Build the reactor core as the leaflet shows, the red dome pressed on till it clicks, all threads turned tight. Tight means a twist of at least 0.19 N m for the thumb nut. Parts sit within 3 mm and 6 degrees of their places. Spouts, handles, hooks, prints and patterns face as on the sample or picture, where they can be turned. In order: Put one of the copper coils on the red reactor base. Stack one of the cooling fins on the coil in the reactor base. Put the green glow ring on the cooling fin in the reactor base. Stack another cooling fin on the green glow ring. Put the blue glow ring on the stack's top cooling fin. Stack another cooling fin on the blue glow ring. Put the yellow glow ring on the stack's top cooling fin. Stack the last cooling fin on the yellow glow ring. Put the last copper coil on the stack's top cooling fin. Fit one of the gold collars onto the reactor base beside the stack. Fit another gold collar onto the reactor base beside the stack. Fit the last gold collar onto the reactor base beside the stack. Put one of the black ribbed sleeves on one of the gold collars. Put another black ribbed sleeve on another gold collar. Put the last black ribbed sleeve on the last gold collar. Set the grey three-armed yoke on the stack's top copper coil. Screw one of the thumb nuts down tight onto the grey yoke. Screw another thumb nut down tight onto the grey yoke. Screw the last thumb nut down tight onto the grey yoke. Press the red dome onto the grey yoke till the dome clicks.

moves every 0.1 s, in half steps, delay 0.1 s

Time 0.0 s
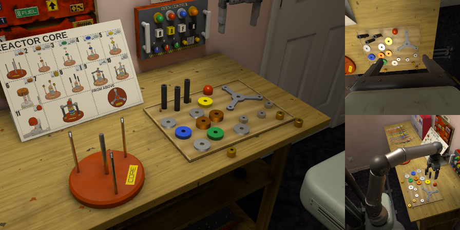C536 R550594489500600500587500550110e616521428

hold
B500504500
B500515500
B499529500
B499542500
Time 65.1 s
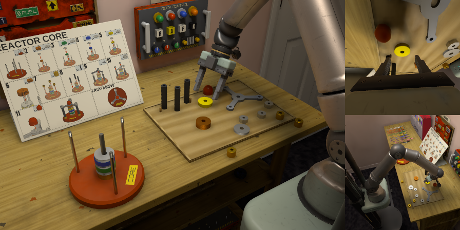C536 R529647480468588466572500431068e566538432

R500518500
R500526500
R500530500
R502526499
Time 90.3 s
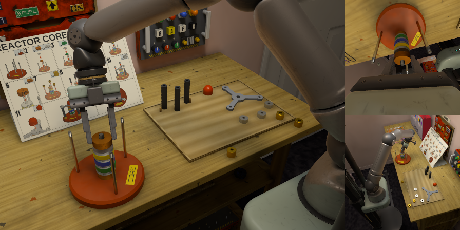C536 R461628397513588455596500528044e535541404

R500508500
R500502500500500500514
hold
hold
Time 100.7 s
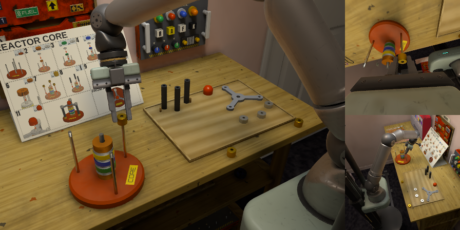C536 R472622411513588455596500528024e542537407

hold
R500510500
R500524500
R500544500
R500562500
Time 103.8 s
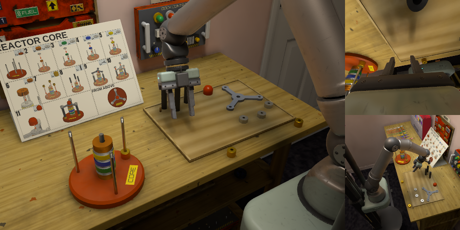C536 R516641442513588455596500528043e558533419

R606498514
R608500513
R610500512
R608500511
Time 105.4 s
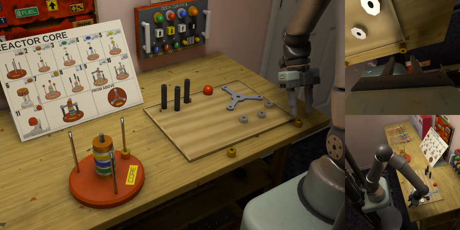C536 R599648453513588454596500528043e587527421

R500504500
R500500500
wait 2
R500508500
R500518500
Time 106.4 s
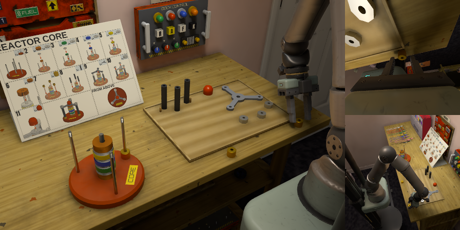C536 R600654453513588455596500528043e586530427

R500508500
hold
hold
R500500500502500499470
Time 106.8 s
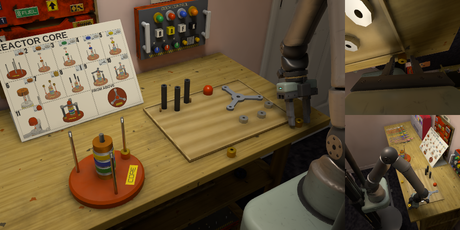C536 R600656453513588455596500528043e586530427

hold
R500500500500500500500
hold
hold
hold
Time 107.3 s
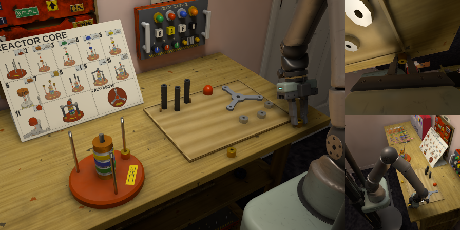C536 R600656453513588455596500528024e586530427

R498486501
R493470498
R469456490
R440452481
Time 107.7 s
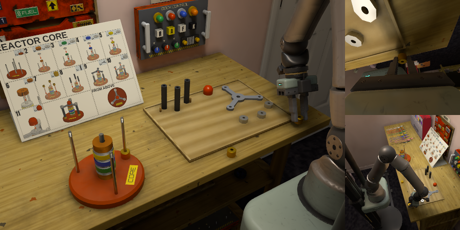C536 R597650452513588455596500528024e586527422

R421454473
R411462470
R406468467
R406472467
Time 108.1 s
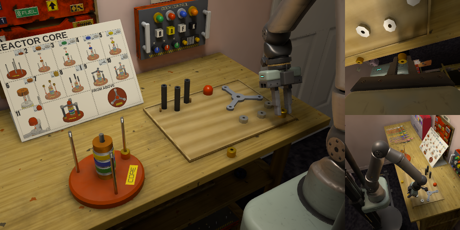C536 R577641445514588455596499528024e582523411

R406472467
R404472468
R406472467
R405472470
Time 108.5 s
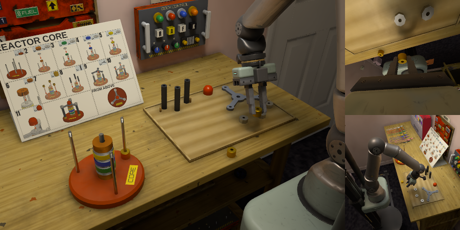C536 R557635438514588455596499528024e579521405

R404472468
R404474468
R406474467
R405472470
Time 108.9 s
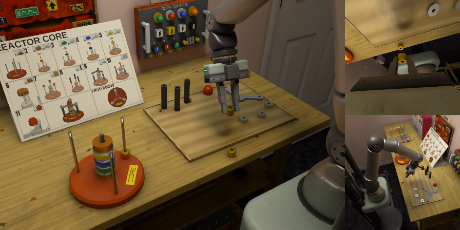C536 R535629430514588455596499528024e574521402

R407472469
R406472467
R406474467
R404474468
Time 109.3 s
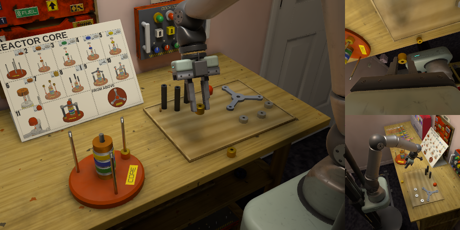C536 R514622422514588455596499528024e568523402

R404474468
R404476468
R404480468
R404482468
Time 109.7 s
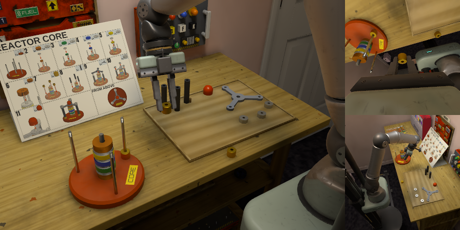C536 R493617415514588455596499528024e558527404

R404484468
R403488466
R401492467
R401494467
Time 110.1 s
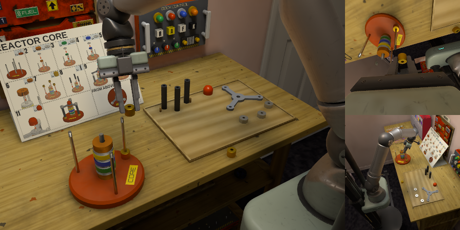C536 R471614407514588455596499528024e545534405

R401496467
R404500468
R411506470
R426512475
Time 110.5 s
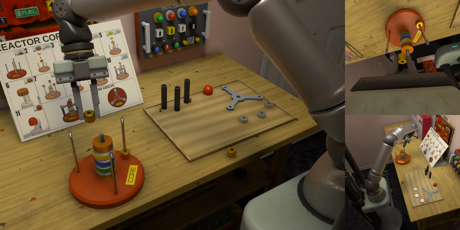C536 R450614400514588455596499528024e529547405

R452516483
R478518491
R493510498
hold
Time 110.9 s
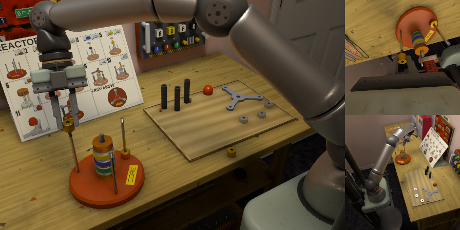C536 R444617397513588455596500528024e523553404

hold
R500500500
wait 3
R500502500
R500504500
R500506500
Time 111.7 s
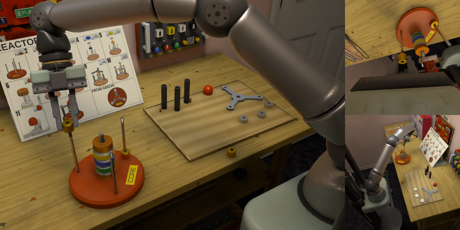C536 R443617397513588455596500528024e523553404

R500508500
R500510500
R500512500
R500512500
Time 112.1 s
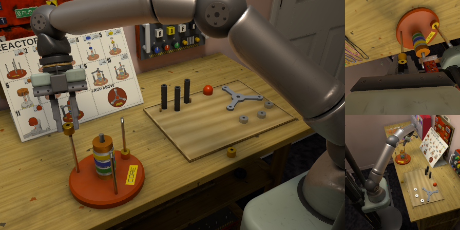C536 R443619397513588455596500528024e523554404

R500512500
R500510500
R500510500
R500508500
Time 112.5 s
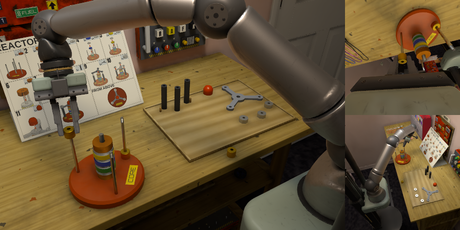C536 R443622397513588455596500528024e523554405

R500508500
R500500500
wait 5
R503502501
R503504501
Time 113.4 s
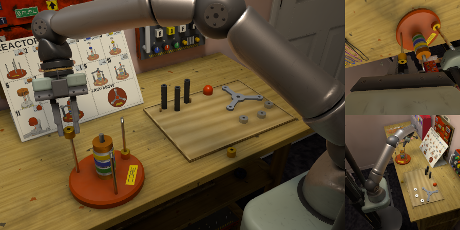C536 R444622397513588455596500528024e523554405

hold
hold
R502500499
hold
hold
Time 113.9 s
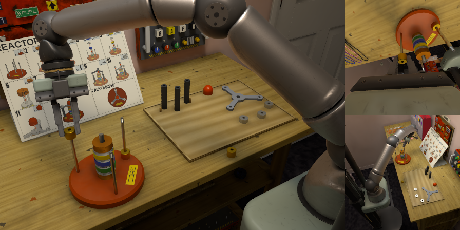C536 R444622397513588455596500528024e523553405

hold
hold
R500510500
R500524500
R500548500
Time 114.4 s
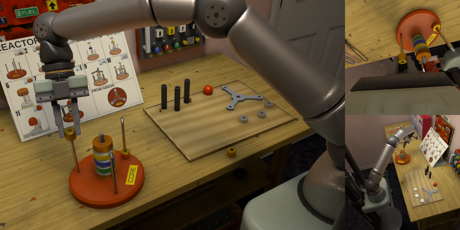C536 R444625397513588455596500528024e523554405

R500566500
R500578500
R500582500
R500570500
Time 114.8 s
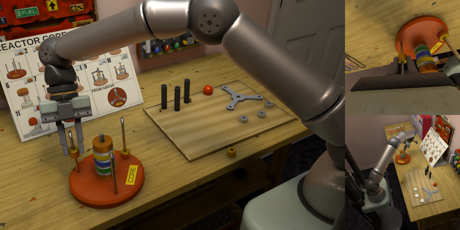C536 R444641397513588455596500528024e520559406

R501556502
R500538500
R500522500
R500508500
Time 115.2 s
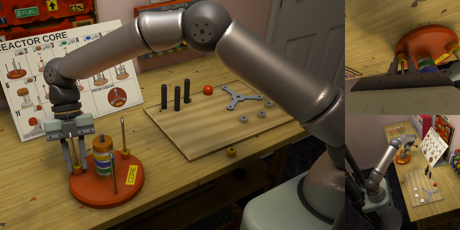C536 R444650397513588455596500528024e518563407

R500502500500500500513
hold
hold
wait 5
R498500501
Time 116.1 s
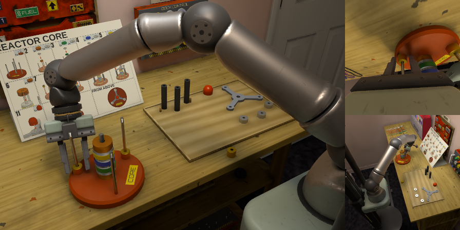C536 R444650397513588455596500528037e518563407

hold
hold
hold
R498496511
R495488529
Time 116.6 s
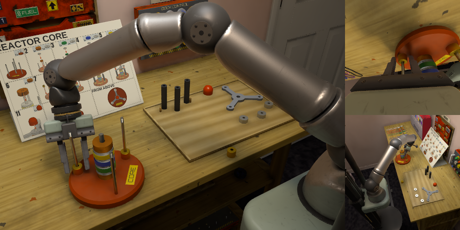C536 R443650397513588455596500528037e517563408

R499478558500498500500
R510472577500494500506
R537470580500488500500
R562470574500482500500
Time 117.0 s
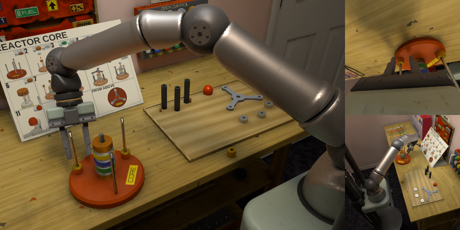C536 R445645411515588456595500531043e519564413

R584474558500480500500
R597484540500478500500
R604488525500478500500
R607492516500478500500
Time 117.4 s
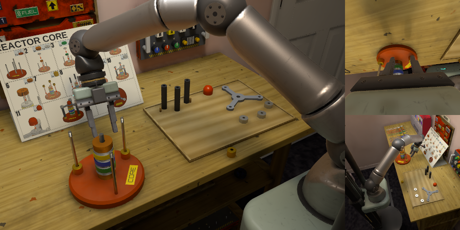C536 R464640423521588458589500546043e531552417

R608494507499478498500
R608496500499478498500
R608498498502478499500
R608500494502478499500
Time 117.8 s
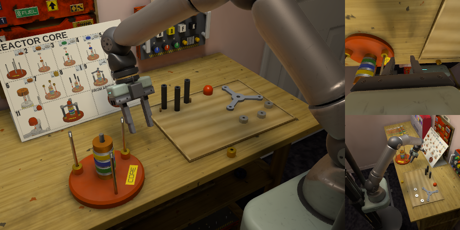C536 R488639425528588462580500560043e544539415

R607502490499478498500
R607502490499478498500
R606502488500478500500
R607502486500478500500
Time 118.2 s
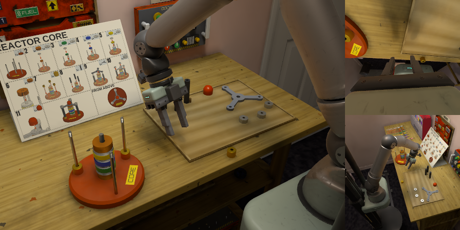C536 R512640423534588468569500573043e556530410

R605506486499478498500
R601512486501480497500
R588522486502488499500
R574530489500494500500
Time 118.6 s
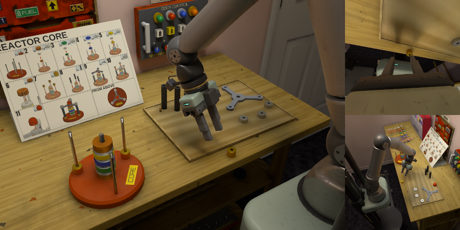C536 R535642420538588473557500582043e566524404

R545530495
R518524498
R504514499
R500506500
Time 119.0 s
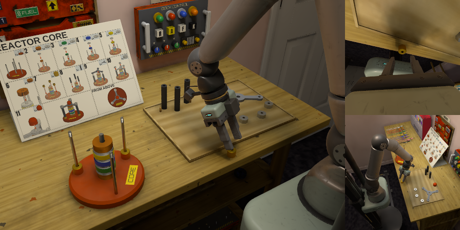C536 R543648419539588474556500583043e566524405

hold
hold
hold
R500508500
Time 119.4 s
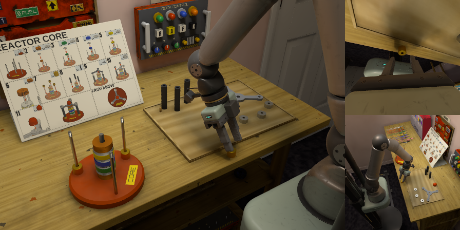C536 R543648419539588474556500583043e566524405

R500518500
R501526502
R501530502
R498526501
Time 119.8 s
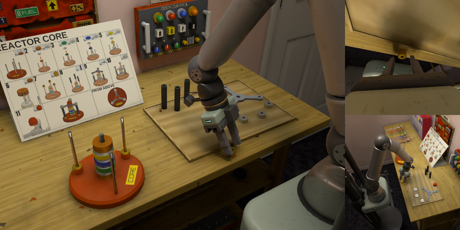C536 R543654420539588474556500583043e563526409

R498516501
R500506500
hold
hold
R500500500500500500470
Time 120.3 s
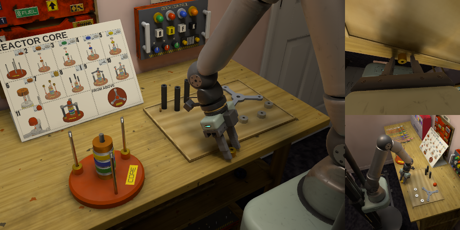C536 R543656419539588474556500583043e562527410

hold
hold
hold
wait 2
R497486499
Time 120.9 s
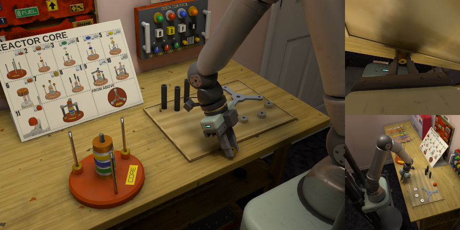C536 R543656419539588474556500583022e562527410

R495472498
R476458487500494500500
R453448476500488500500
R443450471500478500500
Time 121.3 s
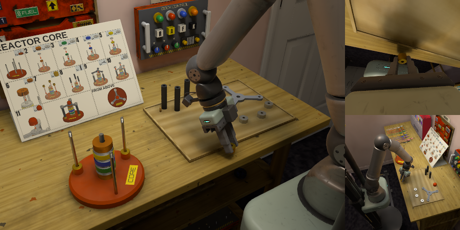C536 R539648417540588475553500585022e564524404

R441460472500470500500
R441468472499466498500
R443472471499466498500
R444474473500466500500
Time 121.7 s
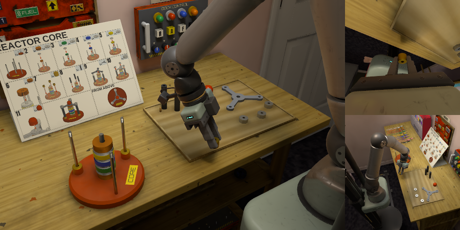C536 R527640411545588485532500595022e561524400

R444474473500466500500
R443474471500464500500
R443474471498464501500
R444474473498466501500
